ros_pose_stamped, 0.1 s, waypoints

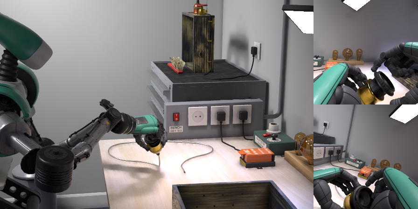R 559 -39 924, 32 52 -79, 89 12 44, 44, tips 15 7 124, 15 87 125, 7 43 74, -10 40 66, -22 40 59. L 573 -9 890, 27 -78 -57, -92 -4 -39, 40, tips 16 -19 124, 21 -73 125, 4 -75 125, -12 -68 122, -28 -70 109. Camera 309 -1719 1455, 15 96 -24, 99 -16 0
right_pose: {position: {x: 0.5588, y: -0.0385, z: 0.9240}, orientation: {x: -0.582, y: -0.747, z: -0.320, w: 0.036}}
right_gripper: {position: 0.0435}
right_thumb: {thumb_x: 0.0154, thumb_y: 0.0066, thumb_z: 0.1241}
right_index: {index_x: 0.0152, index_y: 0.0871, index_z: 0.1251}
right_middle: {middle_x: 0.0065, middle_y: 0.0433, middle_z: 0.0739}
right_ring: {ring_x: -0.0100, ring_y: 0.0405, ring_z: 0.0659}
right_little: {little_x: -0.0217, little_y: 0.0396, little_z: 0.0592}
left_pose: {position: {x: 0.5730, y: -0.0093, z: 0.8900}, orientation: {x: 0.575, y: -0.673, z: 0.434, w: 0.167}}
left_gripper: {position: 0.0400}
left_thumb: {thumb_x: 0.0158, thumb_y: -0.0189, thumb_z: 0.1243}
left_index: {index_x: 0.0208, index_y: -0.0729, index_z: 0.1250}
left_middle: {middle_x: 0.0039, middle_y: -0.0750, middle_z: 0.1250}
left_ring: {ring_x: -0.0124, ring_y: -0.0679, ring_z: 0.1216}
left_little: {little_x: -0.0276, little_y: -0.0699, little_z: 0.1094}

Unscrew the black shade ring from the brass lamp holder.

right_pose: {position: {x: 0.5592, y: -0.0387, z: 0.9248}, orientation: {x: -0.792, y: -0.517, z: -0.294, w: 0.135}}
right_gripper: {position: 0.0433}
right_thumb: {thumb_x: 0.0153, thumb_y: 0.0067, thumb_z: 0.1241}
right_index: {index_x: 0.0153, index_y: 0.0875, index_z: 0.1251}
right_middle: {middle_x: 0.0065, middle_y: 0.0433, middle_z: 0.0740}
right_ring: {ring_x: -0.0101, ring_y: 0.0404, ring_z: 0.0642}
right_little: {little_x: -0.0214, little_y: 0.0395, little_z: 0.0586}
left_pose: {position: {x: 0.5729, y: -0.0084, z: 0.8910}, orientation: {x: 0.573, y: -0.676, z: 0.433, w: 0.167}}
left_gripper: {position: 0.0250}
left_thumb: {thumb_x: 0.0176, thumb_y: -0.0398, thumb_z: 0.1195}
left_index: {index_x: 0.0204, index_y: -0.0607, index_z: 0.1230}
left_middle: {middle_x: 0.0041, middle_y: -0.0700, middle_z: 0.1241}
left_little: {little_x: -0.0276, little_y: -0.0694, little_z: 0.1094}
